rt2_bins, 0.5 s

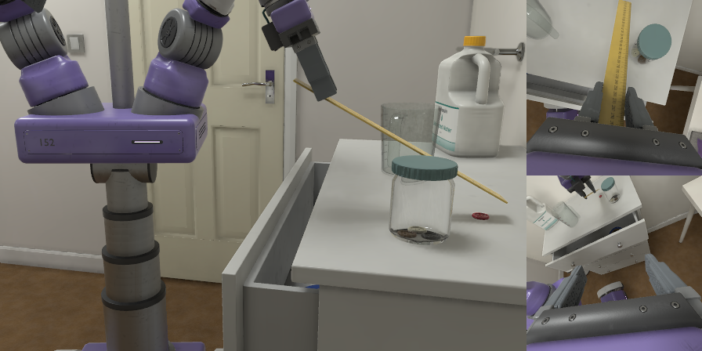R 456 -17 292, 4 77 -63, 92 -28 -28, 94. L 466 417 183, 7 42 -90, 99 -16 0, 36. Camera 1184 319 246, -97 2 -26, 2 100 0

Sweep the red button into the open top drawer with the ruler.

0 128 128 128 128 128 128 0 127 124 108 123 128 128 254
